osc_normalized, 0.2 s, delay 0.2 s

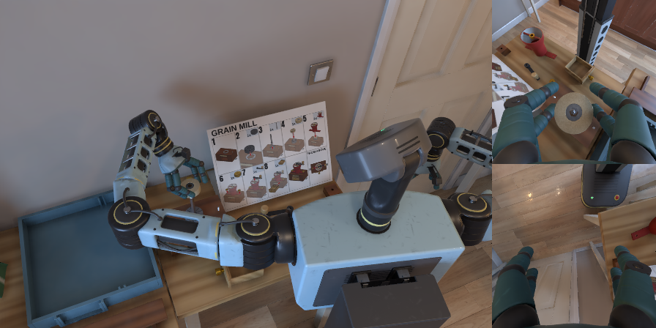R 349 -301 211, 0 0 -100, 0 100 0, 112, tips 19 -66 131, 19 66 131, -19 66 131, -19 -66 131. L 369 365 268, -41 -50 -76, -77 64 0, 43, tips 19 30 131, 19 -29 131, -19 -32 131, -19 32 131. Base. Camera -388 331 1274, 63 -9 -77, -13 -99 2

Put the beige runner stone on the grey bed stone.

[0.000, 0.000, 0.000, 0.000, 0.000, 0.000, -1.00, 0.000, 0.000, 0.000, 0.000, 0.000, 0.000, 0.000, 0.000, 0.000, 0.000, 0.000, 0.000, 0.000, 0.000, 0.000, 0.000, 0.000, 0.000, 0.23, 0.000, 0.000, 0.000, 0.000, 0.000, 0.000, 0.000, 0.016, -0.006, 0.000, -0.016, -0.006, 0.000, 0.000, 0.000]
